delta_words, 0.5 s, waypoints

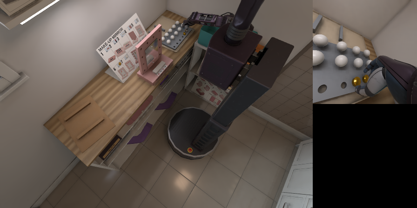R 207 956 1144, 0 100 0, -27 0 96, 25, tips 13 13 104, 13 66 105, 5 36 63, -8 34 56, -18 33 50. Base. Camera 1817, -3 90 43, 100 4 0

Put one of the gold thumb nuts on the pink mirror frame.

R right 1 down 15 tipaway 0 close 2t500503500i500497500m501500500r500500500l500500500 B500500500
